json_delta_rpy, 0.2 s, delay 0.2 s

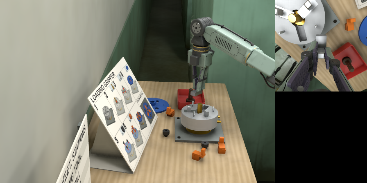R 627 197 1022, 0 1 -100, 93 -37 0, 13. Base. Camera 289 1679 1656, 34 -85 -40, -93 -38 0

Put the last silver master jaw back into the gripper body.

{"arm": {"position": {"x": -4.4, "y": 8.0, "z": -21.8}, "rotation": {"roll": -0.1, "pitch": 0.0, "yaw": 1.3}, "grip": 0.06}}
